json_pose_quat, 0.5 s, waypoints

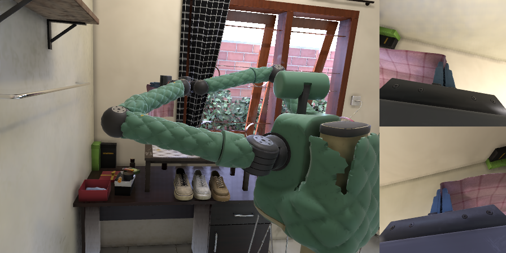R 862 113 1395, 95 31 1, 1 0 -100, 2. L 805 292 1395, 95 30 0, 0 0 100, 2. Base. Camera -513 1064 1457, 77 -62 -19, -62 -78 6
{"right": {"position": [0.862, 0.113, 1.395], "rotation": [0.574, -0.570, 0.414, -0.416], "gripper": 0.002}, "left": {"position": [0.805, 0.292, 1.395], "rotation": [0.418, 0.418, 0.570, 0.571], "gripper": 0.002}, "base": [0.000, 0.000, 0.000]}

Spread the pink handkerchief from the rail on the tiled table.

{"right": {"position": [0.866, 0.109, 1.393], "rotation": [0.574, -0.570, 0.416, -0.416], "gripper": 0.000}, "left": {"position": [0.808, 0.289, 1.393], "rotation": [0.416, 0.419, 0.570, 0.571], "gripper": 0.000}, "base": [0.000, 0.000, 0.001]}
